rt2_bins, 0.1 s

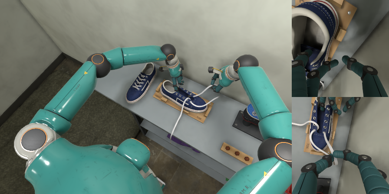R 618 -120 956, 14 28 -95, 95 25 21, 14, tips 0 -17 146, 12 -8 134, -12 37 146. L 609 45 863, 13 -28 -95, 93 37 2, 38, tips 0 12 145, 12 -73 147, -12 -12 146. Base. Camera 144 -131 1693, 31 31 -90, 54 -84 -10

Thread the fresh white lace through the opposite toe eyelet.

0 129 127 128 135 119 135 228 128 128 128 128 128 128 128 128 128 128 128 128 128 128 128 183 128 128 128 128 128 128 128 128 128 128 128 128
